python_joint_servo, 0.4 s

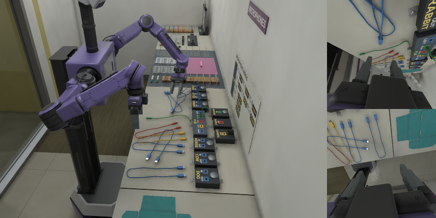R joints 78 98 129 120 -15 -147 85, 346 -429 330, 0 0 -100, 0 -100 0, 94. L joints 125 31 20 93 18 -62 66, 495 167 129, -18 -60 -78, 86 -47 16, 50. Torso joints 767. Base. Camera 508 -1311 951, -5 84 -54, 100 6 0
right.servo_j([1.360, 1.709, 2.255, 2.095, -0.256, -2.569, 1.489])
right.gripper.move(0.094)
left.servo_j([2.189, 0.534, 0.351, 1.620, 0.314, -1.075, 1.152])
left.gripper.move(0.050)
torso.move(0.767)
base.move(0.000, 0.000, 0.000)

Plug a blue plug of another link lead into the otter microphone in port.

right.servo_j([1.361, 1.711, 2.254, 2.096, -0.256, -2.567, 1.486])
left.servo_j([1.971, 0.483, 0.419, 1.495, 0.449, -1.156, 1.238])
